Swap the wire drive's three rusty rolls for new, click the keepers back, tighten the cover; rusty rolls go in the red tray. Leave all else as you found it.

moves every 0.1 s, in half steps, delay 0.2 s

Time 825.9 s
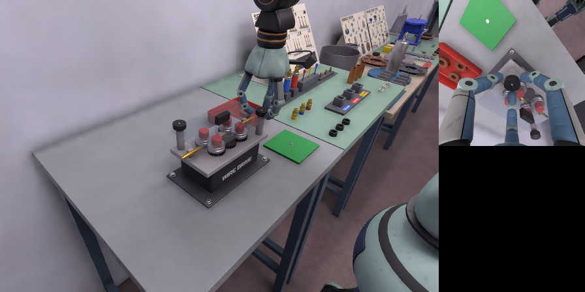C536 R528575394501600500456500410037t500474647i523513647m477513646e576457346

hold
R500500500500502500500t500506500i495497500m504498500
R500500500500504500500
R500500500500506500500t500506500i495497500m504498500
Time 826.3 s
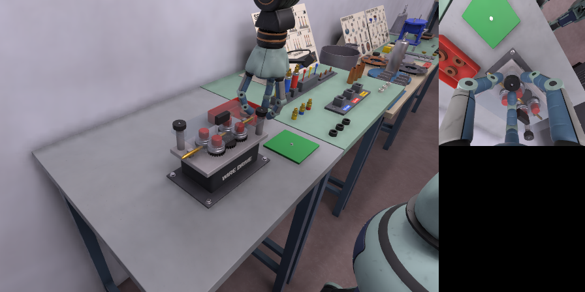C536 R528575394501600500460500409036t500474647i523513647m477513646e576457346

R500500500500514500500t500506499m504497500
R500500500500548500500t500501499i499500499m504497500
R498500499499584502500m504497500
R498500499499602502500t500511495i485492493m511493494
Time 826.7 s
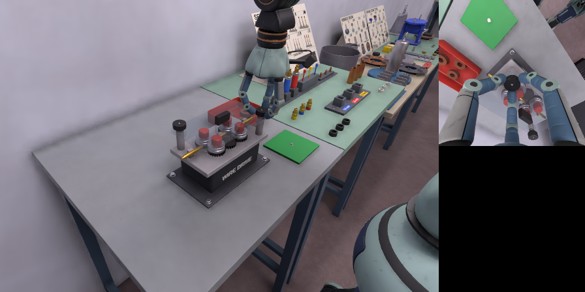C536 R528575394501600500450500414026t500480647i519510648m482511647e576457346

R500500500500604500500t500522489i473485484m522486485
R503500499500604500500t500530483i466481475m530481476
R501500498500604500500i468481476m529481477
R500500500500604500500i469480476
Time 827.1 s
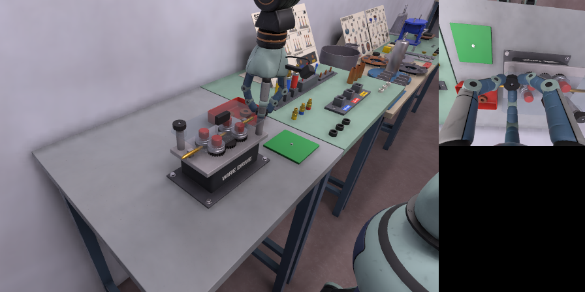C536 R528575394500600500404500472022t500481646i516510646m485510646e576457346

R500498500500604500500i470479477
R500498500499604502500
R500500500499604502500
R500498500500604500500
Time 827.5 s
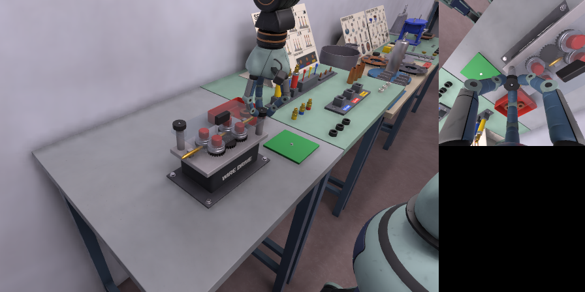C536 R528575394501600500413500549021t500481646i516510646m485510646e576457346

R498498499500604500500
R498498499500604500500t500528484i470479477m528480477
R498498499500602500500
R498498499500582500500
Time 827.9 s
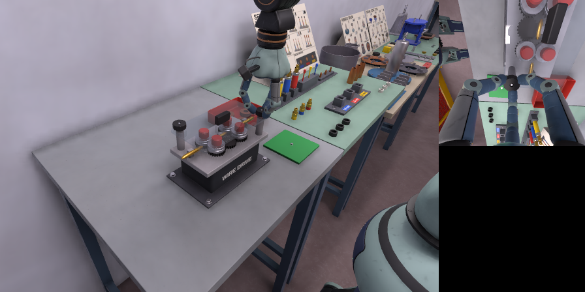C536 R528575394500600500474500596021t500481646i516510646m485511646e576457346

R498498499502564501500i470479477m527479477
R498498499502556501500
R498498499500552500500
R497498501500554500500m526477478
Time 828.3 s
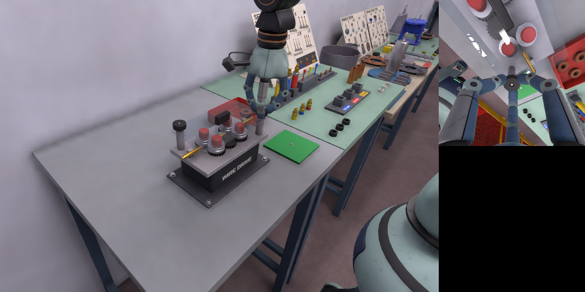C536 R529575394501600500532500595021t500481646i517509646m486511645e576457346

R497498501500552500500
R497498501502540501500m524476478
R496498500502526501500i467483476m523475478
R495498502500520500500
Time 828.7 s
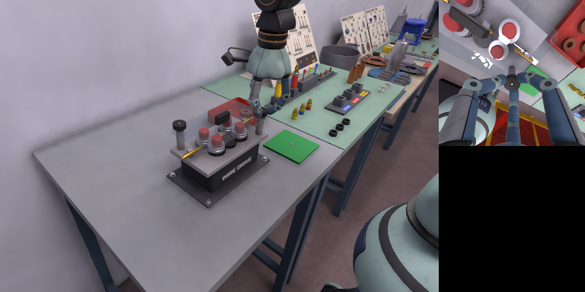C536 R529575393501600500565500576022t500481646i519507646m488512645e576457346

R495498502500520500500m522474479
R498500499500494500500
Ri466484477m521473479
hold
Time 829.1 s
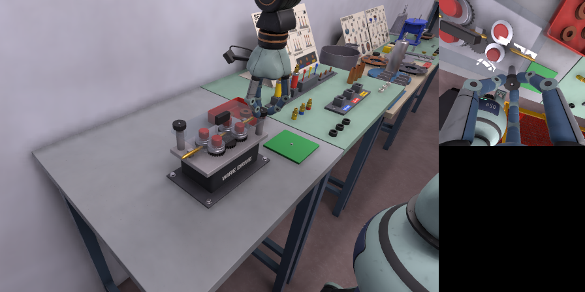C536 R529575393500600500574500568022t500481646i519507646m488512645e576457346

hold
hold
R497498501500490500500t500517492i480490489m513484489
R495498502500482500500t500502499i498499499m501498499
R496498500500484500500t500498500i502500500m499501500
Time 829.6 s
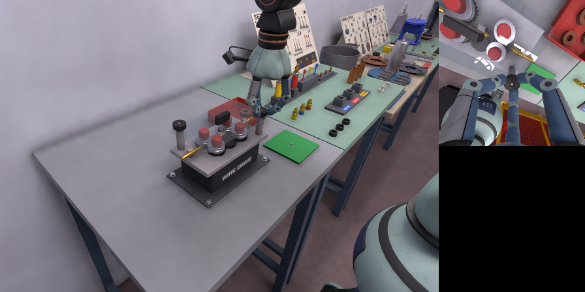C536 R529575393500600500569500572022t500481646i518508646m487512645e577457346

R497498501500488500500t500496500i504501500m498502500
Rt500491500i508503500m494503500
Ri507504500m492502500
Rt500495500i504504500m492501500
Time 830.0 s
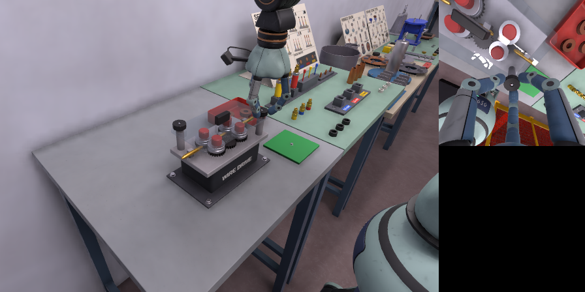C536 R528575393500600500561500579029t500477647i521510647m483514646e576457346

Ri501502500m495500501
R500496500t500495500i504504500m494502501
R500476500t500486500i511508500m488507500
R501454498500496500500m489506500
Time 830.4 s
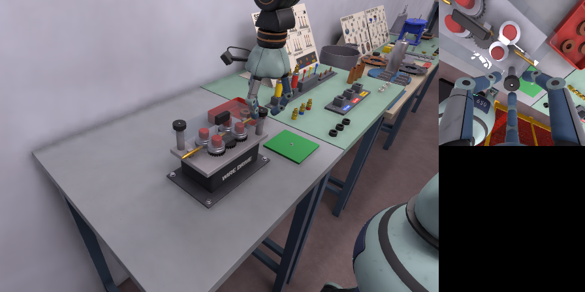C536 R528575393500600500561500579043t500471647i526514647m475515646e576457346

R509436491502480501500
R518428482500462500500
R530426470500454500500
R540428464500454500500
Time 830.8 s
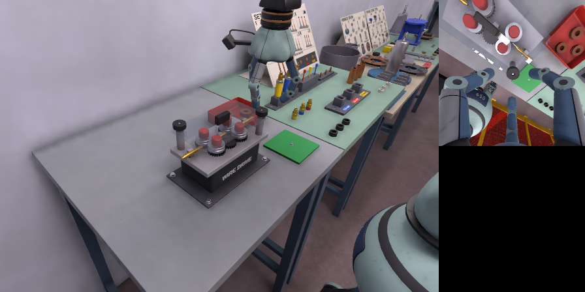C536 R529564392500600501552500585068t500457647i536521647m464521647e581455341

R541440462499464497500m499500500
R534454468499476497500
R519476480498488499500
hold
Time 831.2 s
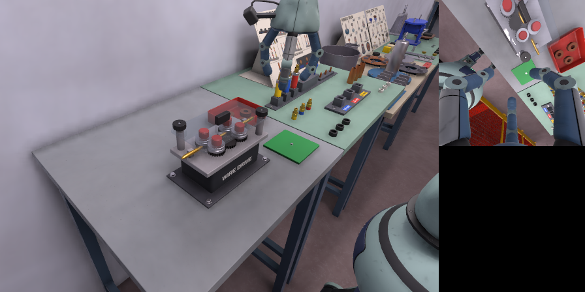C536 R537550384500600501524499597070t500457647i537522647m463521647e593452329

hold
hold
hold
hold
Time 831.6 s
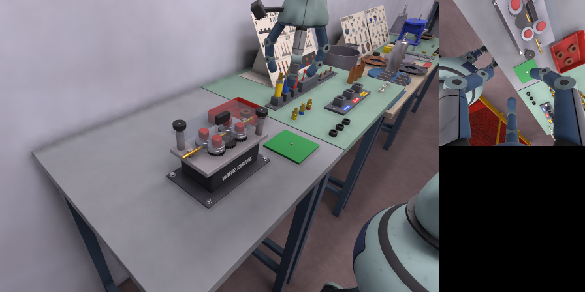C536 R539548383500600500521500598070t500457647i537522647m463521647e597451326

hold
hold
hold
hold
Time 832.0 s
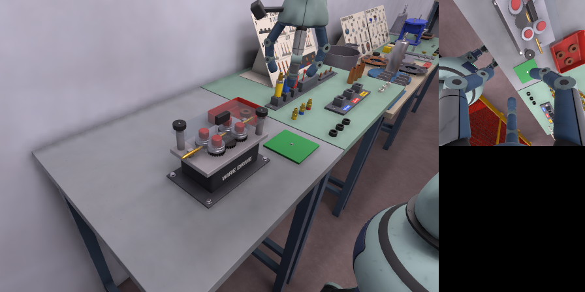C536 R539548383500600500521500598070t500457647i537522647m463521647e596451326

hold
hold
hold
hold
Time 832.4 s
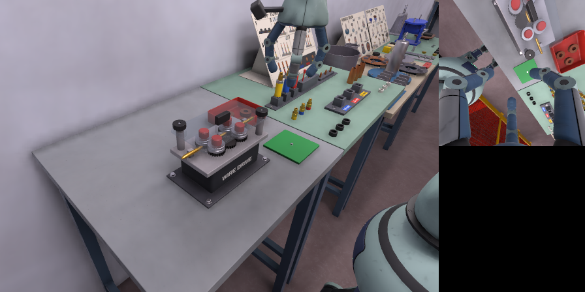C536 R539548383500600500521500598070t500457647i537522647m463521647e596451326

done
